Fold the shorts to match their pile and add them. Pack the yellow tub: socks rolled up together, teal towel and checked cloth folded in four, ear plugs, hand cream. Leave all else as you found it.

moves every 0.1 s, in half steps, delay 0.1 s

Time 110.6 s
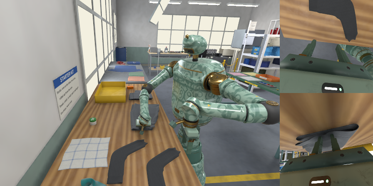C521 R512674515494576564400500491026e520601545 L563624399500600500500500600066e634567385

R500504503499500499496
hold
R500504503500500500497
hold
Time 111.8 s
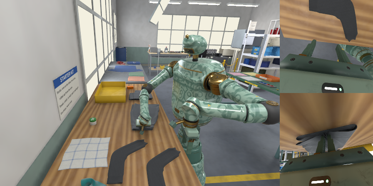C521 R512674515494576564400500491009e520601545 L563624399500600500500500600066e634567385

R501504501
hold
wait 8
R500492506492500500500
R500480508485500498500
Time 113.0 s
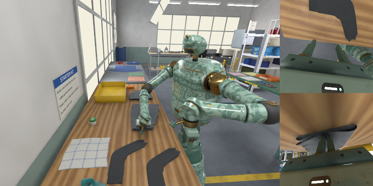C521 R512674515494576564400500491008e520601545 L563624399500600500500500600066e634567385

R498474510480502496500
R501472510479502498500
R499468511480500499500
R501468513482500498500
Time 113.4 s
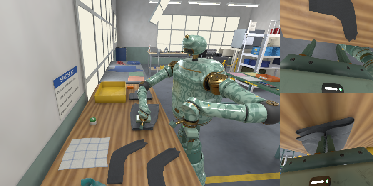C521 R512669517495585553400500491008e514598556 L563624399500600500500500600066e634567385

R499468514480502496500
R498468515479500498500
R498470515479500498500
R498472515482500498500
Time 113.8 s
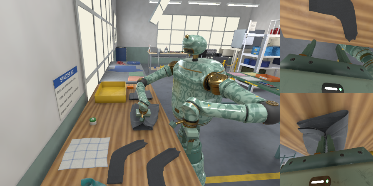C521 R512662519496592539400500491008e509595569 L563624399500600500500500600066e634567385

R499474517485500498500
R499478514485500498500
R500486508
hold
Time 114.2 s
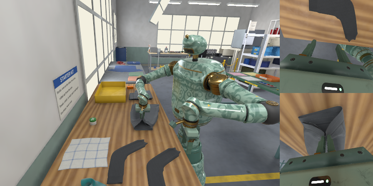C521 R511657523498596526400500491008e508594580 L563624399500600500500500600066e634567385

hold
hold
R501486507492500500500
R501472516483500499500
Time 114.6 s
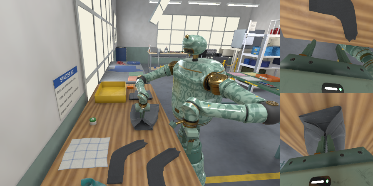C521 R511656523498597526400500491008e508593581 L563624399500600500500500600066e634567385

R499468523479500498500e510500564
R499468523479500498500
R500468521477500499500
R499466523477500499500
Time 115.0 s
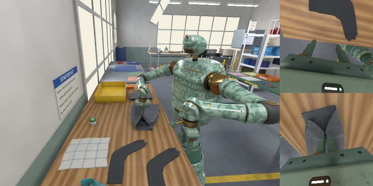C521 R511650527499599511400500491008e510593593 L563624399500600500500500600066e634567385

R499468525476500498500
R497468527476500498500
R499468528475500496500
R499468528475500496500
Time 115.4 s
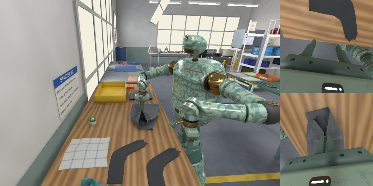C521 R511643532500600493400499491008e515591608 L563624399500600500500500600066e634567385

R499468531473500497500
R499470531473500497500
R499472531473500497500
R498472534473500497500
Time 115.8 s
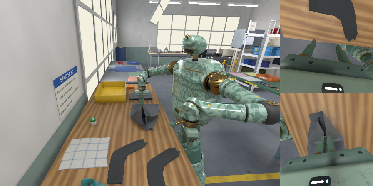C521 R510636538502596474400500491008e523587624 L563624399500600500500500600066e634567385

R498472534473500497500
R498474534473500497500
R498476534476500498500
R497478532476498498500
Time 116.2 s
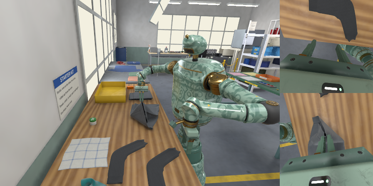C521 R510630546504589455400500491008e535579638 L563624399500600500500500600066e634567385

R497480532476498498500
R497482532479500498500
R497482532479500498500
R497484530480500499500
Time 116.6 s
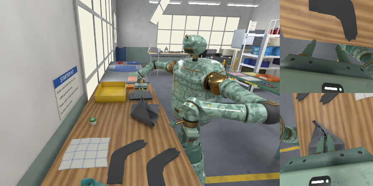C521 R509626553506580441400500491008e544568646 L563624399500600500500500600066e634567385

R498490518489500499500
hold
hold
hold
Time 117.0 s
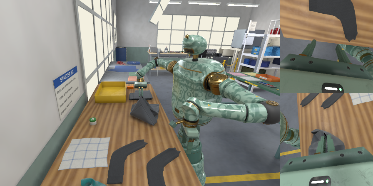C521 R508624557506574433400500491008e549562648 L563624399500600500500500600066e634567385

hold
hold
hold
B500498500
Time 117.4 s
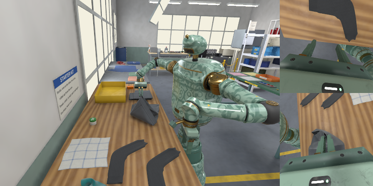C521 R508624557506575434400500491008e549562648 L563624399500600500500500600066e634567385

B498492500
B495483500
R500500506497500500500 B493473500
B491466500
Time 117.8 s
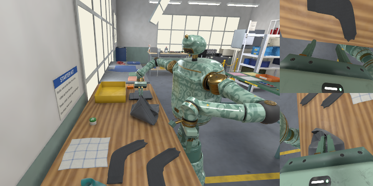C521 R508624560506575434400500491008e548562652 L563625402500600500500500600066e634567389

B490461500
B489458501
B489458501
B490461500
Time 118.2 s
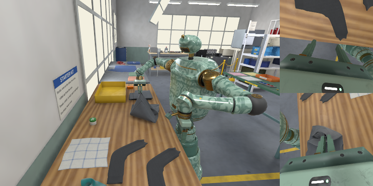C521 R506624577506574433400500491008e547562668 L561624419500600500500500600066e632567406

B491466500
B493474500
R503498497 B496483500
hold
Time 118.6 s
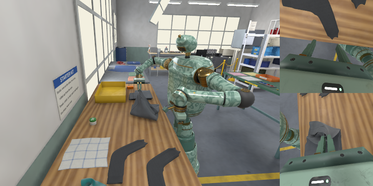C521 R505624593506574433400500491008e545562683 L560624435500600500500500600066e631567421

hold
hold
hold
hold
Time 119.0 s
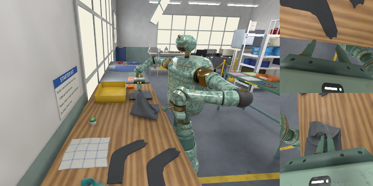C521 R505624594506574433400500491008e545562685 L560624436500600500500500600066e631567423

hold
hold
hold
hold
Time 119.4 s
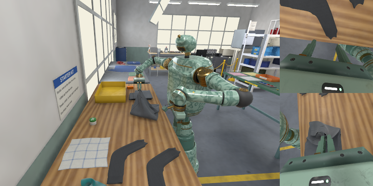C521 R505624594506574433400500491008e545562685 L559624436500600500500500600066e630567423

hold
hold
hold
hold
hold
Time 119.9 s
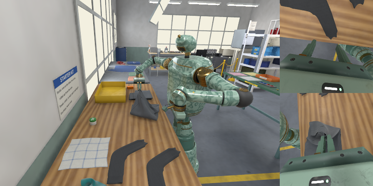C521 R505624594506574433400500491008e545562685 L560624436500600500500500600066e631567423

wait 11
Re503508500 Le501500501
hold
hold
hold
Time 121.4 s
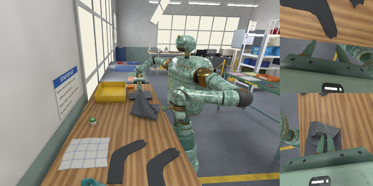C521 R505624594506574433400500491008e545563685 L559624436500600500500500600066e631567423

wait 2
Re501500499
Re501500499
Re501500499
Re501500499
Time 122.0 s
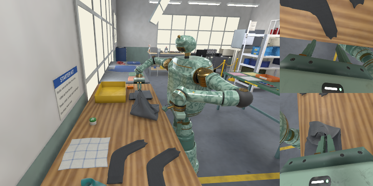C521 R505624594506574433400500491008e545563685 L559624436500600500500500600066e631567423

Re501500499
Re501500499
Re501500499
hold
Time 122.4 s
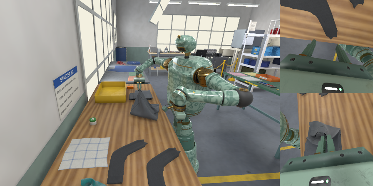C521 R505624594506574433400500491008e545563685 L560624436500600500500500600066e631566423

hold
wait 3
R502498496 B500499499
R500498492 B499498498
R498500489 B498496497
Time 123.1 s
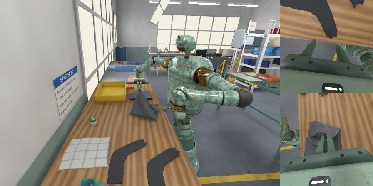C521 R505624594506574433400500491008e545563686 L559624436500600500500500600066e630566423

R498500483500498500500 B498495496
R497498479500496500500 B497493494
R496498471 B496492493
R496498469499498501500 B496491492
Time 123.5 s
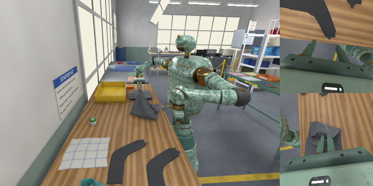C521 R505624594507574433400500491008e544566687 L558624439500600500501500600066e629566425

R496498463499496501500 B496489490
R493498460499496499500 B495488489
R492500459500496500500 B494488489
R495498453500496500500 B494487489
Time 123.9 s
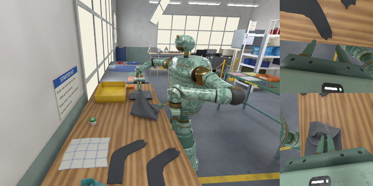C521 R505624594506574433400500491008e541571690 L555624446500600500504500600066e625566429

R495498450500496500500 B494486488
R492498450499496501500 B493485487
R492500450499494501500 B493485487
R495498450500494500500 B494485487
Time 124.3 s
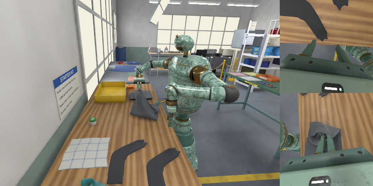C521 R505624594506574433400500491008e538577693 L551624454500600500508500600066e621566436

R494498449500496500500 B494485487
R492498450500496500500 B493485487
R494498452500496500500 B493486487
R495498453500496500500 B494486487
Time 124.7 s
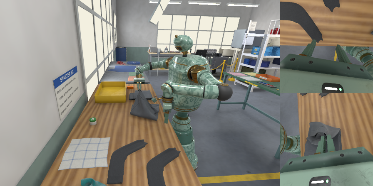C521 R505624594506574433400500491008e535582695 L547624464500600500512500599066e616566442

R495498456499496501500 B495487488
R493498460499496501500 B495488490
R495498462500496500500 B495489491
R497498464500496500500 B495490491
